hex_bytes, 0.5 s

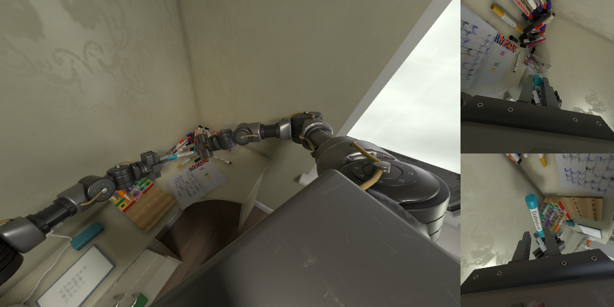R -207 550 473, -91 41 -1, 29 63 -72, 27. L -276 557 445, 54 40 74, 3 -89 46, 17. Base. Camera 758, 0 76 65, 100 0 0

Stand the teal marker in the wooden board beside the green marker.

8277FE5868008008005D987372E650B4FA659CAFFF800800800
